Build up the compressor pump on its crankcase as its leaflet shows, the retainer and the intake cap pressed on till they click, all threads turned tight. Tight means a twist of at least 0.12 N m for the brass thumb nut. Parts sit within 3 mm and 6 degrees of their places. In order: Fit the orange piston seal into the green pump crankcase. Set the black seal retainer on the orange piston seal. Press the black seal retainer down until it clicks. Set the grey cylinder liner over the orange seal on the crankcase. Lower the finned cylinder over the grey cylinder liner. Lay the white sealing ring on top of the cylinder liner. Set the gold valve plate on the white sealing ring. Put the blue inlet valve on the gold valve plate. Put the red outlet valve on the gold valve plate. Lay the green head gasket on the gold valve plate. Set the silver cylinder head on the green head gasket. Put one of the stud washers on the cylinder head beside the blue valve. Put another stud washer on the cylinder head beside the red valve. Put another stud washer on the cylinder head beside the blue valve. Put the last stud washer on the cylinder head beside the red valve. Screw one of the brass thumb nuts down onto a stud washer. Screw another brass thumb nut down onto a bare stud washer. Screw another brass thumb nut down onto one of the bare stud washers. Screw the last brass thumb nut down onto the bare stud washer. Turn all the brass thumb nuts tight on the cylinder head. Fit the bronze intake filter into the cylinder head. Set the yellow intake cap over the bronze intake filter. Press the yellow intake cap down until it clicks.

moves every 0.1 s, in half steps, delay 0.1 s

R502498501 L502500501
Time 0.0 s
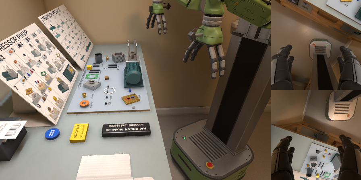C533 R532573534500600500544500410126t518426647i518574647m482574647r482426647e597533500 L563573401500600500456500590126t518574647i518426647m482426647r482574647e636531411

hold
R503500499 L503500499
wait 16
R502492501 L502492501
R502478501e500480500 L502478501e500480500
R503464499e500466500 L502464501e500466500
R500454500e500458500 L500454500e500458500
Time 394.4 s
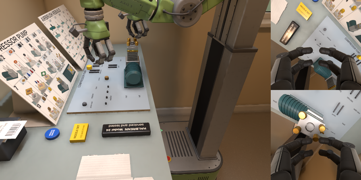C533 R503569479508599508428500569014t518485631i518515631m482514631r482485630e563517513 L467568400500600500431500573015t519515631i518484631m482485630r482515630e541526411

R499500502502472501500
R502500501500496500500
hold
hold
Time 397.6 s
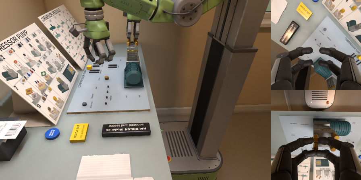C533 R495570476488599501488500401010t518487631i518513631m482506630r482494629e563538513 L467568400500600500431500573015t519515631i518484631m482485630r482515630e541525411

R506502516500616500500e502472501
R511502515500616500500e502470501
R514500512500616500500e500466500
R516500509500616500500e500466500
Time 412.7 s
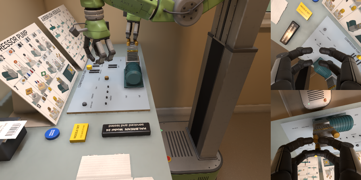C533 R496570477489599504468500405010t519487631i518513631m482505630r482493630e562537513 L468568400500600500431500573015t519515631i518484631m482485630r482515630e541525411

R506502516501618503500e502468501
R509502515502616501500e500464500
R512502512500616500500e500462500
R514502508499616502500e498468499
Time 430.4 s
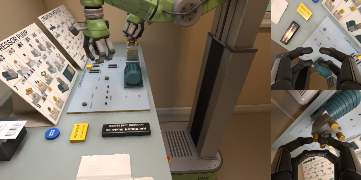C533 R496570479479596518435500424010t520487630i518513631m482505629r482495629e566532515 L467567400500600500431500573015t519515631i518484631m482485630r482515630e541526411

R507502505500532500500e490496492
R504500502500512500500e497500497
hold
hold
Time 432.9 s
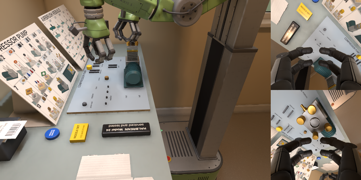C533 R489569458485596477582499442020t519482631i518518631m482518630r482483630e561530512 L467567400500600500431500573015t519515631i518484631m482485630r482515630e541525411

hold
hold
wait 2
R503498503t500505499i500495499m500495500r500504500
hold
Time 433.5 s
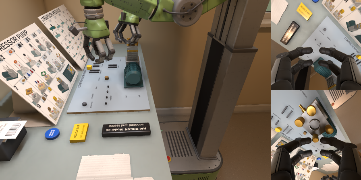C533 R488571458484596477581500442020t519482631i518518631m482518630r482483630e561530512 L467567400500600500431500573015t519515631i518484631m482485630r482515630e541525411

R503498503t500505500i500495500m500495500r500505500
Rt500498500i500495500m500495500r500505500
R504498502500502500500i500501500m500495500r500505500
Rm500495500r500505500
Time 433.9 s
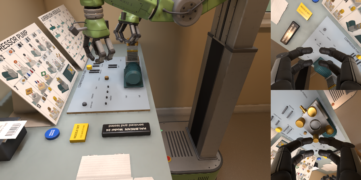C533 R489570458484596477581499442013t519485631i518514631m482512631r482488630e562530512 L467567400500600500431500573015t519515631i518484631m482485630r482515630e541525411

R502500501m500495500r500505500
R502500501500506500500m500495500r500505500
R498500504500524500500t500504499i500495498m500496498r500504498
R496498505502542501500t500512494i500483491m500486490r500514490
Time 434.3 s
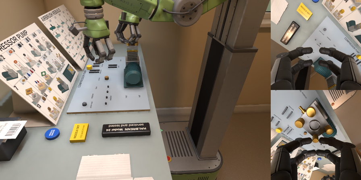C533 R489570458483596478579499438016t519484631i518515631m482507631r482493631e562531512 L467567400500600500431500573015t519515631i518484631m482485630r482515630e541525411

R498498506500552500500t500506500i500496500m500497500r500503500
R497498507499554502500t500503499i500495498m500495498r500505498
R497500507499556502500t500510494i500485491m500485490r500515491
R497502507500556500500t500511492i500482489m500482487r500517487
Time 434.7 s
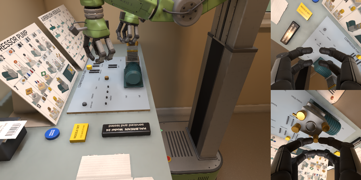C533 R487570460476596485551500414010t519487630i518513630m482506631r482494631e562532512 L468567400500600500431500573015t519515631i518484631m482485630r482515630e541525411

R497500507500554500500t500513492i500481488m500481487r500518487
R497500507500554500500i500480488m500481487r500518487
R499500508500556500500i500479487m500480486r500519487
R501502509500556500500t500514491r500520486
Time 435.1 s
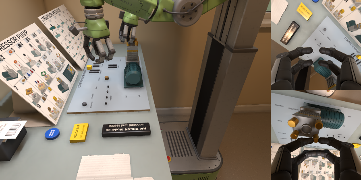C533 R487570461473596496514500401010t519487631i518513630m482505630r482495630e561532511 L468567400500600500431500573015t519515631i518484631m482485630r482515630e541525411

R501502509500556500500i500478486m500479485
R502502510500556500500t500515490i500477485m500479484r500521485
R502502510500556500500
R502502510500556500500t500516489i500476484m500477483r500522483
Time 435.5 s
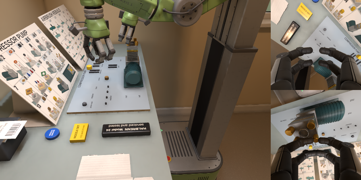C533 R487570463473596507474500403010t519488631i518513630m482505630r482495630e558532508 L467567400500600500431500573015t519515631i518484631m482485630r482515630e541525411

R504502510500556500500
R504502510500556500500t500517488i500475483m500476481r500523482
R504502510500556500500
R507502509500552500500t499518487i500474481m500475480r500525480
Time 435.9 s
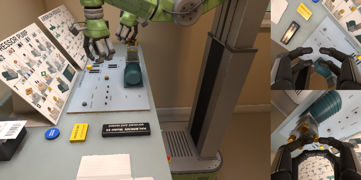C533 R488570465478596516439500421010t519488631i518514630m482505630r482495630e555532505 L467567400500600500431500573015t519515631i518484631m482485630r482515630e541525411

R505502509500534500500
Rt500519486i500472480m500474478r500526479
Re500482500
Ri500472479m500473477r500526477
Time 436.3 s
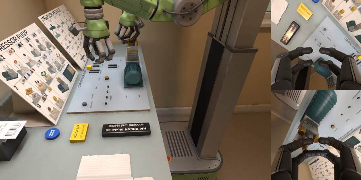C533 R488570465481596520425499434010t518488631i518513630m482505630r482495630e554531504 L468567400500600500431500573015t519515631i518484631m482485630r482515630e541525411

Re500486500
hold
hold
R501500503
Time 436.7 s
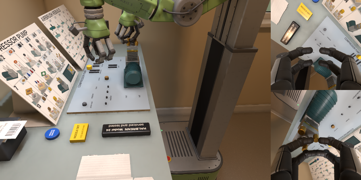C533 R488570465482596520425500434010t519488631i518514630m482505630r482495630e554530504 L467567400500600500431500573015t519515631i518484631m482485630r482515630e541525411

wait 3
R502500501
hold
Rm500474477r500525477
Rt499519485r500525478
Rt499519486i500473480m500476479r500524479
R501500503t500510494i500485492m500488491r500511491
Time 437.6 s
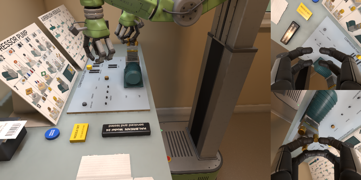C533 R488570465482596520425500434010t518488631i518514630m482505630r482495630e554530504 L467567400500600500431500573015t519515631i518484631m482485630r482515630e541525411

R500502504500502500500t501500500i500499500m500502500r500497500
R500502506t501499500i500501500m500504500r500496500
R501502507500502500500t500498500i500502500m500505501r500495501
R502496505t500497500i500503500m500505500r500496500
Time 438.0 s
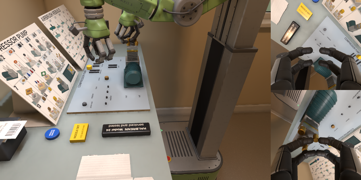C533 R488570466482596520424500435011t519487631i518514630m482508630r482492630e554530504 L468567400500600500431500573015t519515631i518484631m482485630r482515630e541525411

R501484503t500496500i500504500m500504500r500496500
R503476503499484497500t500494500i500507500m500510500r500490500
R504474506499462493500t500497499i500504500
R502480510498434490500t500499500i500501501
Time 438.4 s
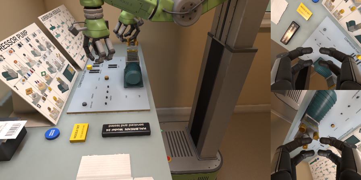C533 R488567466482597519429500429022t519482631i518519630m482515630r482485630e555528505 L467567400500600500431500573015t519515631i518484631m482485630r482515630e541525411

R504490512495412487500i500498500
R503496514494398489500r500500501
R502498516494394493500m500499500
R503500514494392500500i500499500m500499500
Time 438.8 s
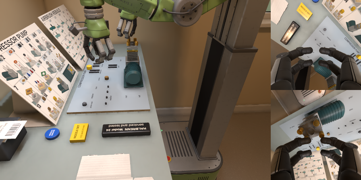C533 R489565468482598503486501401021t519482631i518519630m482520630r482481630e559527510 L467567400500600500431500573015t519515631i518484631m482485630r482515630e541525411

R503500514494392504500e529494523
R505500515494394508500m500499500r500501500e531490519 Le500500500
R505500515493398512500
R504508510493418512500
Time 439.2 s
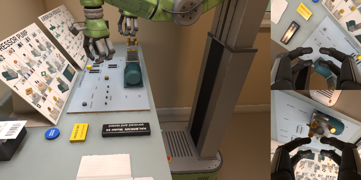C533 R489565471484598485559498419020t519482631i518518630m482518630r482482631e565526515 L467567400500600500431500573015t519515631i518484631m482485630r482515630e541525411

R502518505496450509500
R501524503500476506500
R502524501
R502516501
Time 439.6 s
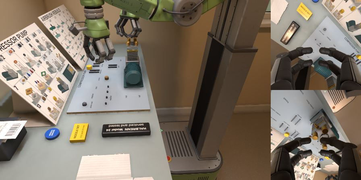C533 R489569471484596477582500443020t519482631i518518630m482518630r482482631e568528516 L467567400500600500431500573015t519515631i518484631m482485630r482515630e541525411

hold
hold
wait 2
Rt500503500i500497500m500497500r500504500
Rt500505500i500495500m500495500r500505500
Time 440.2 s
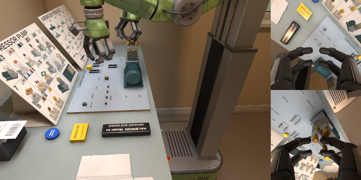C533 R489570471484596477582500443020t519482631i518518630m482518630r482482631e568528516 L467567400500600500431500573015t519515631i518484631m482485630r482515630e541525411

R502500501500502500500i500495500r500505500
Rt500504500i500495500m500495500r500505500
Rt500498500i500499500m500495500r500505500
R502498501500502500500r500505500
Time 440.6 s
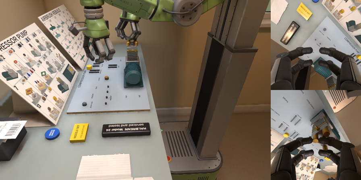C533 R489570472484596478581500442012t519486631i518514631m482513630r482488631e568528516 L467567400500600500431500573015t519515631i518484631m482485630r482515630e541525411

Ri500500499m500495500r500505499
R500500500500506500500m500495500r500505499
R498500504500522500500m500495500r500504500
R498498506500542500500t500505497i500494497m500496497r500505497
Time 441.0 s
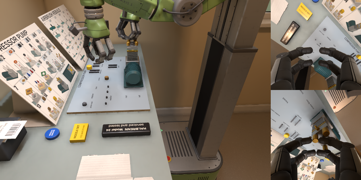C533 R489571472483596478579500439015t519483631i518514630m482507631r482493630e568528516 L467567400500600500431500573015t519515631i518484631m482485630r482515630e541525411

R497500507500552500500t500513493i500483490m500486489r500515489
R497500507500554500500t500518488i500475482m500477480r500523480
R497500507500554500500t499518488i500473480m500476479r500525479
R497500507500556500500t499519488i500472479m500475479r500526479
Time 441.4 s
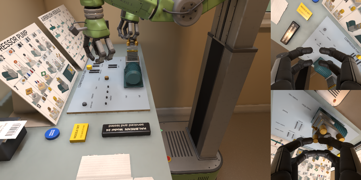C533 R488570473477596486551500414010t519487629i518513630m482506629r482495629e569530516 L468567400500600500431500573015t519515631i518484631m482485630r482515630e541525411

R499498508499556502500
R497498507499554502500m500475480
R499500508500554500500t501518486i500471478
R498500510500556500500
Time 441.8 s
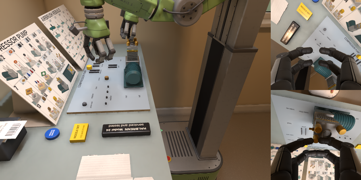C533 R487570475473596496514500401010t518488631i518514630m482506629r482496629e567531516 L468567400500600500431500573015t519515631i518484631m482485630r482515630e541525411

R499500508500556500500
R501502509500554500500
R502502510500554500500
R502502510500554500500
